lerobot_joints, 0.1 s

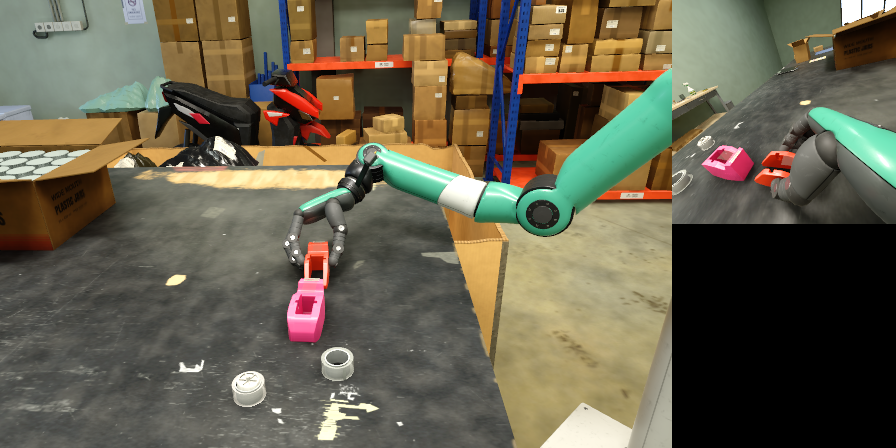R joints 69 32 71 55 -82 -7, 525 -521 40, 50 56 -66, 75 -67 0, 42, tips 22 25 153, 30 88 155, 6 88 155. Camera 1040 174 508, -58 -70 -42, -76 65 -4
{"j1.pos": 68.7, "j2.pos": 32.2, "j3.pos": 70.7, "j4.pos": 54.8, "j5.pos": -82.0, "j6.pos": -7.0, "grip.pos": 36, "thumb_x.pos": 21.6, "thumb_y.pos": 25.0, "thumb_z.pos": 153.1, "index_x.pos": 29.9, "index_y.pos": 87.7, "index_z.pos": 154.7, "middle_x.pos": 5.8, "middle_y.pos": 88.0, "middle_z.pos": 154.7}

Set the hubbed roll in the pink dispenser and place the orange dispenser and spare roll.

{"j1.pos": 68.7, "j2.pos": 31.6, "j3.pos": 70.8, "j4.pos": 54.6, "j5.pos": -81.4, "j6.pos": -7.4, "grip.pos": 23, "thumb_x.pos": 22.0, "thumb_y.pos": 31.4, "thumb_z.pos": 152.3, "index_x.pos": 29.8, "index_y.pos": 83.4, "index_z.pos": 154.0, "middle_x.pos": 5.9, "middle_y.pos": 85.7, "middle_z.pos": 154.2}
